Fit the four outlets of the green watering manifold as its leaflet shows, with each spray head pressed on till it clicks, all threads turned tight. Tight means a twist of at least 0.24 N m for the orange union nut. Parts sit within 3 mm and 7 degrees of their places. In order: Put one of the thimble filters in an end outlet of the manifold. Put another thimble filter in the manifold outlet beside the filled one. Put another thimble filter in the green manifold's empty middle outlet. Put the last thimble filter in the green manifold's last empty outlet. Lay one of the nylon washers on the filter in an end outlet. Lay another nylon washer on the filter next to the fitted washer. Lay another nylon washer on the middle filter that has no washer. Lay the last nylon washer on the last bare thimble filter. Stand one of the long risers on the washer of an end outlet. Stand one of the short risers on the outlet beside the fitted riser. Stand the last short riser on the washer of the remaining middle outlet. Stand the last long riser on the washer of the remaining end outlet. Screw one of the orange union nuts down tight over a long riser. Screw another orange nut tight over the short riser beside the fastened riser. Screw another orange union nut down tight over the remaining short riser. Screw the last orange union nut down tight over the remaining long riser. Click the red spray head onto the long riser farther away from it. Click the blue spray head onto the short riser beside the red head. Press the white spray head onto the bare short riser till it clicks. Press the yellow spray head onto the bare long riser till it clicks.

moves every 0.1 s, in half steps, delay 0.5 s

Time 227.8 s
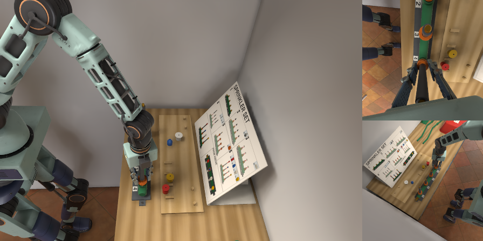C546 R479704374499600500595501532034e429566395

R500500500498610501500
R500500500498610501500
R498500501498612501500e503528547
R498500501498614501500
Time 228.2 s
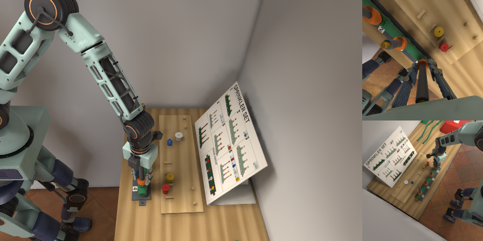C546 R480704374499600500586501449034e430568404

R498500501498612501500e505530546
R498500501498610501500
R499500503498610501500e503534542
R499500503499612503500
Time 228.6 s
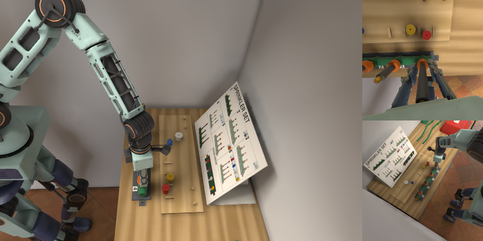C546 R480704374500600500520501402034e431572413

R499500503499612503500e504536540
R499500503499612503500
R499500503499612503500e502536536
R499500503499612503500
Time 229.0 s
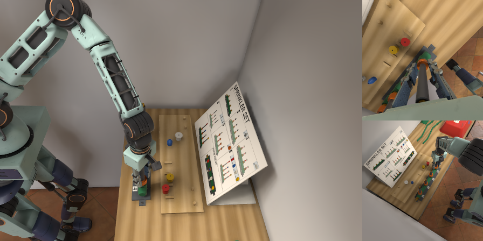C546 R480704374500600500439500421034e432578422

R499500503499612503500e504536529
R501500502500612500500
R501500502500612500500e503534523
R500500500500616500500
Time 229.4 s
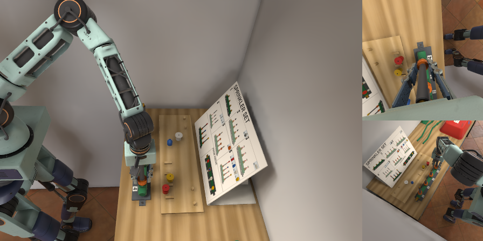C546 R480704374500600500400500493034e432585430

R497500499498616501500e502534521
R497500499498616501500
R498500501500616500500e501530517
R500502500500608500500
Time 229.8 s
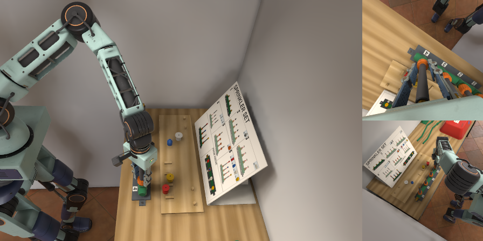C546 R480704374500600500428500569034e433593436

R500502500500568500500
hold
R498500501500506500500
hold
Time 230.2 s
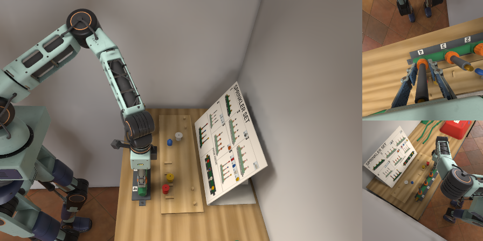C546 R480704374499600500515500599035e434601441

R498500501500504500511
hold
hold
hold
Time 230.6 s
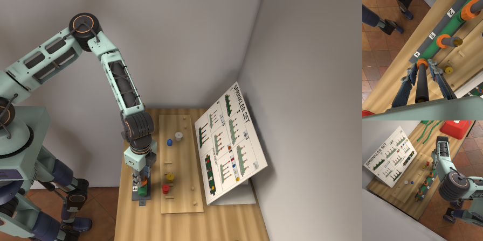C546 R480704374499600500552500586035e434603442

R500496500
R500478500
R500454500498500501493e488482503
R502426499e480470504
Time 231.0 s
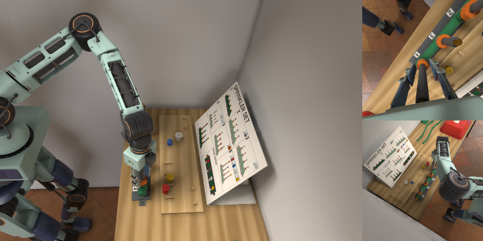C546 R480704374500600500553500585046e434603442

R502404499500496500500e475456498
R504394498500482500500e472448490
R507394497500462500500e473444483
R512408497501434502500e478442475
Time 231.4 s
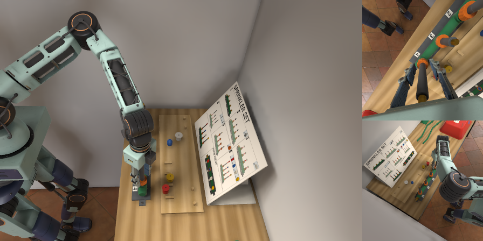C546 R479701374499600500553500585046e433602442

R517426499501408502500e481442467
R519448498501398502500e484446463
R519468498501398502500e488454462
R518482497502398499500e492460462
